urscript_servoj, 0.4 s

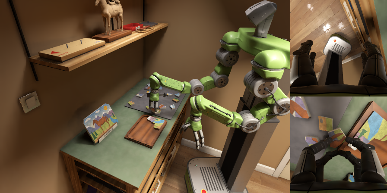R joints -4 6 51 54 127 138 38, 567 -166 882, 5 -1 -100, -6 100 -1, 32, tips 18 -23 146, 18 25 147, -18 5 141, -18 -7 141. L joints -4 -50 79 87 109 160 -128, 357 181 908, 0 0 -100, 49 -87 0, 126, tips 18 74 147, 18 -74 147, -18 -74 147, -18 74 147. Torso joints 703. Base. Camera 653 965 1680, -2 -85 -52, -100 1 1
servoj([-0.0706, 0.0987, 0.8878, 0.9468, 2.2113, 2.4109, 0.6610]) # right
rq_move(190) # right
set_thumb([0.018, -0.023, 0.146]) # right
set_index([0.018, 0.025, 0.147]) # right
set_middle([-0.018, 0.005, 0.141]) # right
set_ring([-0.018, -0.007, 0.141]) # right
servoj([-0.0636, -0.8647, 1.3858, 1.5262, 1.9027, 2.7954, -2.2295]) # left
rq_move(0) # left
set_thumb([0.018, 0.074, 0.147]) # left
set_index([0.018, -0.074, 0.147]) # left
set_middle([-0.018, -0.074, 0.147]) # left
set_ring([-0.018, 0.074, 0.147]) # left
set_torso([0.703])
set_base([0.000, 0.000, 0.0000])

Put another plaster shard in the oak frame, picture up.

servoj([-0.2557, 0.2812, 0.7740, 0.8223, 2.3088, 2.3014, 0.4852]) # right
rq_move(219) # right
set_thumb([0.018, -0.004, 0.139]) # right
set_index([0.018, -0.004, 0.136]) # right
set_middle([-0.018, -0.002, 0.138]) # right
set_ring([-0.018, 0.001, 0.138]) # right
servoj([-0.0631, -0.8657, 1.3855, 1.5275, 1.9036, 2.7956, -2.2297]) # left
set_base([0.000, 0.000, -0.0001])
